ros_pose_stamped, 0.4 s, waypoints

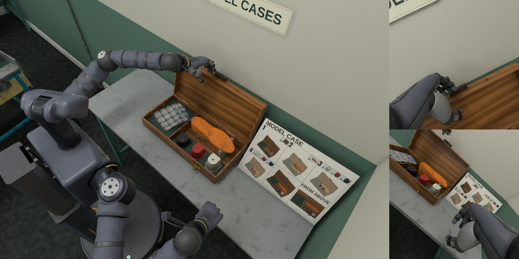R 250 -489 202, 17 3 -98, 97 17 17, 17, tips 15 24 124, 15 69 125, 6 44 74, -10 41 66, -21 39 59. L 664 -99 368, 34 -25 -91, -94 -3 -34, 46, tips 15 -16 125, 21 -77 125, 4 -78 126, -13 -78 122, -27 -80 109. Base. Camera 22 -646 1122, 42 41 -81, 70 -71 0
right_pose: {position: {x: 0.2502, y: -0.4892, z: 0.2022}, orientation: {x: 0.641, y: 0.762, z: 0.068, w: 0.055}}
right_gripper: {position: 0.0173}
right_thumb: {thumb_x: 0.0150, thumb_y: 0.0242, thumb_z: 0.1243}
right_index: {index_x: 0.0154, index_y: 0.0693, index_z: 0.1253}
right_middle: {middle_x: 0.0061, middle_y: 0.0437, middle_z: 0.0742}
right_ring: {ring_x: -0.0095, ring_y: 0.0406, ring_z: 0.0657}
right_little: {little_x: -0.0213, little_y: 0.0388, little_z: 0.0593}
left_pose: {position: {x: 0.6638, y: -0.0990, z: 0.3679}, orientation: {x: -0.686, y: 0.695, z: -0.213, w: 0.032}}
left_gripper: {position: 0.0464}
left_thumb: {thumb_x: 0.0150, thumb_y: -0.0161, thumb_z: 0.1247}
left_index: {index_x: 0.0209, index_y: -0.0772, index_z: 0.1252}
left_middle: {middle_x: 0.0041, middle_y: -0.0777, middle_z: 0.1257}
left_ring: {ring_x: -0.0126, ring_y: -0.0775, ring_z: 0.1217}
left_little: {little_x: -0.0274, little_y: -0.0799, little_z: 0.1090}
base: {forward: 0.0000, left: 0.0000, turn_left: 0.000}

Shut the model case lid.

right_pose: {position: {x: 0.2511, y: -0.4894, z: 0.2018}, orientation: {x: 0.641, y: 0.762, z: 0.068, w: 0.054}}
right_gripper: {position: 0.0169}
right_thumb: {thumb_x: 0.0153, thumb_y: 0.0247, thumb_z: 0.1244}
right_index: {index_x: 0.0152, index_y: 0.0688, index_z: 0.1255}
right_middle: {middle_x: 0.0060, middle_y: 0.0437, middle_z: 0.0745}
right_ring: {ring_x: -0.0096, ring_y: 0.0407, ring_z: 0.0652}
right_little: {little_x: -0.0214, little_y: 0.0388, little_z: 0.0598}
left_pose: {position: {x: 0.7248, y: -0.0968, z: 0.3459}, orientation: {x: -0.686, y: 0.695, z: -0.214, w: 0.032}}
left_thumb: {thumb_x: 0.0151, thumb_y: -0.0159, thumb_z: 0.1247}
left_index: {index_x: 0.0208, index_y: -0.0768, index_z: 0.1252}
left_middle: {middle_x: 0.0041, middle_y: -0.0777, middle_z: 0.1256}
left_ring: {ring_x: -0.0126, ring_y: -0.0771, ring_z: 0.1217}
left_little: {little_x: -0.0274, little_y: -0.0801, little_z: 0.1090}
